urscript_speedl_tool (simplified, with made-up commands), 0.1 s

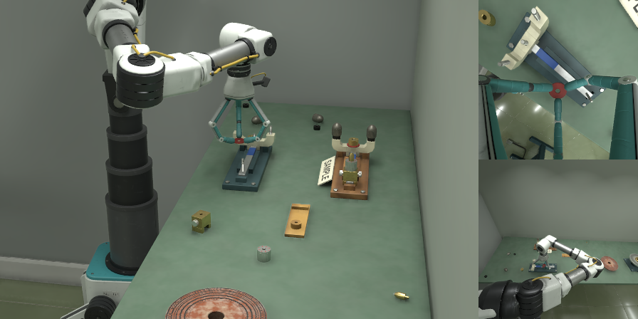R -3 732 1755, 0 100 0, 2 0 -100, 26, tips 0 -18 167, 17 10 167, -18 10 168. Base. Camera 795, 0 40 92, 100 1 0

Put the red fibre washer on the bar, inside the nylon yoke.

speedl(in_tool([0.072, -0.189, 0.008, 0.00, -0.01, 0.35]), a=5)
rq_move(239)
set_thumb([0.000, 0.000, 0.000])
set_index([0.000, 0.000, 0.000])
set_middle([0.000, 0.000, 0.000])
set_base([0.000, 0.000, 0.00])
